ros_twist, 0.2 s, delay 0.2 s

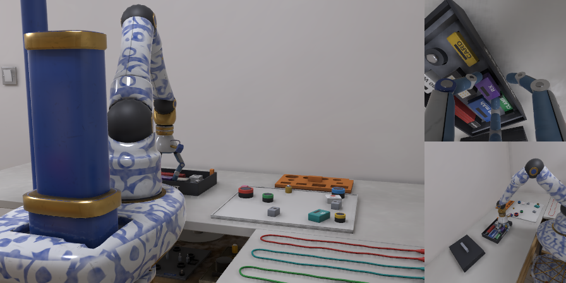R 496 123 52, 1 4 -100, -48 88 3, 51, tips 0 -35 147, 27 16 146, -30 18 147. Base. Camera -862 -522 401, 93 32 -15, 33 -94 -1

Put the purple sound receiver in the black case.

twist: {linear: {x: 0.007, y: -0.007, z: -0.012}, angular: {x: 0.01, y: 0.10, z: 0.00}}
gripper: {position: 0.034}
thumb: {thumb_x: 0.000, thumb_y: 0.016, thumb_z: -0.003}
index: {index_x: -0.018, index_y: -0.013, index_z: -0.006}
middle: {middle_x: 0.023, middle_y: -0.009, middle_z: -0.007}
cmd_vel: {linear: {x: 0.000, y: 0.000}, angular: {z: 0.00}}
